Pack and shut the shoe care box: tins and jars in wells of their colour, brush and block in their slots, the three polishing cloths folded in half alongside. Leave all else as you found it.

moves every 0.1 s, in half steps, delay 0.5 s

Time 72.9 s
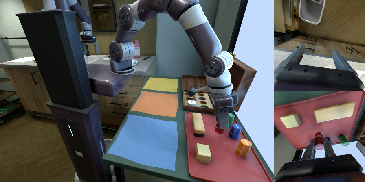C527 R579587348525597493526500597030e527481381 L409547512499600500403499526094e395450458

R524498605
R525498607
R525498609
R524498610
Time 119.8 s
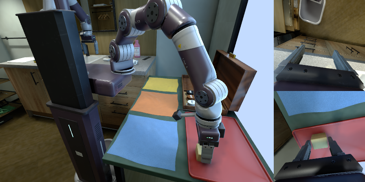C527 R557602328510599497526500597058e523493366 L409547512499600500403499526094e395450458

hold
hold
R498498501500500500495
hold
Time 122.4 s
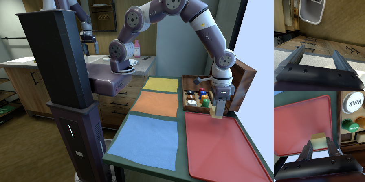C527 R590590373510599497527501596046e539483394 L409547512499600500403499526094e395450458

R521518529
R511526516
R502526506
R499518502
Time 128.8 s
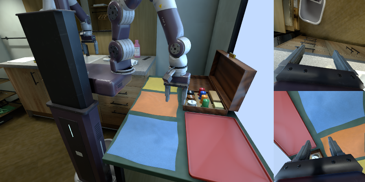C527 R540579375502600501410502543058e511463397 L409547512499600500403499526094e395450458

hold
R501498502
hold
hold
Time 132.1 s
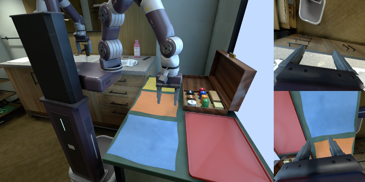C527 R532578372500600500404500526058e499467401 L392547524499600500403499526094e378450470

R504498513 B500500493
R504500513499498498500 B500500493
R505500515500496500500 B500500492
R506498517500496500500 B500500491
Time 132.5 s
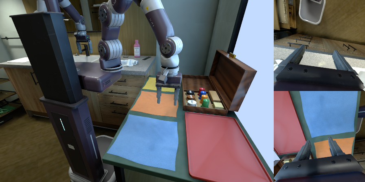C527 R532578372500600500404500527058e499467401 L393547524499600500404499527094e378450470

R508498516500496500500 B500500491
R508498516500496500500 B500500490
R508498518500496500500 B500500489
R507498521500496500500 B500500489
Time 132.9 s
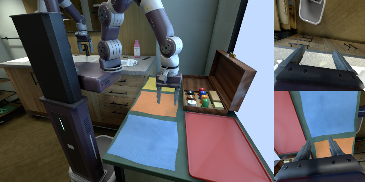C527 R532578372500600500404500527058e499467401 L395547525499600500404499529094e379450471

R508498523500494500500 B500500488
R508498522502494499500 B500500487
R511498522502494499500 B500500487
R512498523500494500500 B500500487
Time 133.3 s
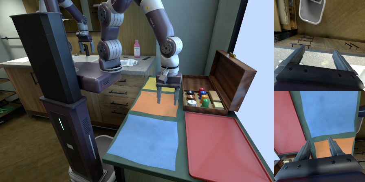C527 R532578372500600500404500526058e499466400 L398547525499600500405499532094e380450472

R511498526499494498500 B500500486
R511500526499494498500 B500500485
R512498528500494500500 B500500484
R512498527500494500500 B500500484
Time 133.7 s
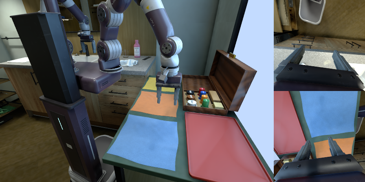C527 R532578372500600500403500526058e498466399 L401547526499600500406499535094e382450473

R513498527502494499500 B500500484
R512498530502494499500 B500500483
R513498531500492500500 B500500482
R514498531500492500500 B500500482
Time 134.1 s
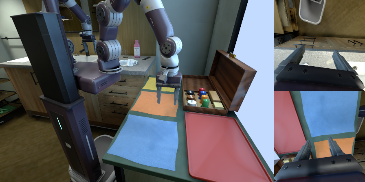C527 R532578372500600499403500526058e498466398 L405547527499600500408499539094e383450474

R514498531500492500500 B500500482
R515498533502492499500 B500500481
R515498535502492499500 B500500480
R516498535500492500500 B500500480
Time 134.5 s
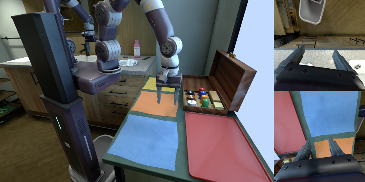C527 R532578372500600500403500526058e498465397 L410547527499600500410499543094e385450476

R516498535500492500500 B500500480
R515500535502492499500 B500500479
R516500535502492499500 B500500479
R517498537500492500500 B500500478
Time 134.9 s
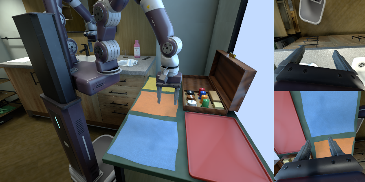C527 R532578372500600500403500526058e498465396 L415547527499600500413499548094e388450477

R517498539500492500500 B500500478
R518498539502490499500 B500500478
R519498539502490499500 B500500477
R518498539500490500500 B500500477
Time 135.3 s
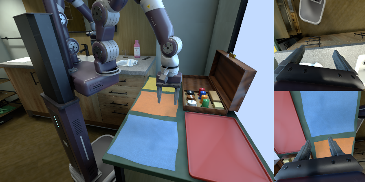C527 R532578373500600500403500526058e497465395 L421547527499600500416499554094e391450479

R517498540500490500500 B500500476
R517498540502490499500 B500500476
R518498540502492499500 B500500476
R517498541501492499500 B500500476
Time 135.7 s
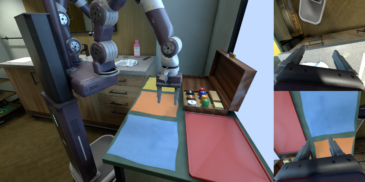C527 R532578373500600500403500526058e496465393 L427547527500600500419499559094e394450481

R519498542500490500500 B500500476
R519500543500490500500 B500500476
R519500543501490499500 B500500475
R519498541501490499500 B500500475
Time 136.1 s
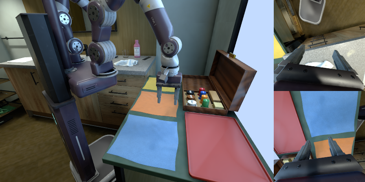C527 R532578373500600500403500525058e496465392 L433547526500600501424499565094e397450482

R520498543501490499500 B500500475
R519498544500490500500 B500500475
R520498544500490500500 B500500474
R519498542501488498500 B500500474
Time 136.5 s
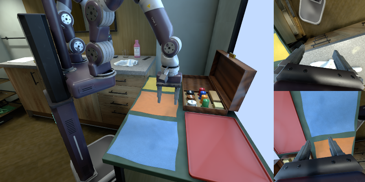C527 R533578373499600499403500526058e495465390 L440547524500600501429499570094e401450483

R519498544501488498500 B500500474
R518498545501490498500 B500500474
R519498544502490501500 B500500474
R520498544502490501500 B500500474
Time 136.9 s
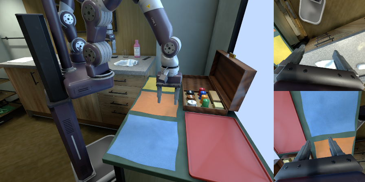C527 R533578373500600499403500526058e494465389 L447547522500600501434499575094e404450484

R520498545501490498500 B500500474
R519498544501490498500 B500500474
R520498543501488498500 B500500474
R520498545500488500500 B500500474
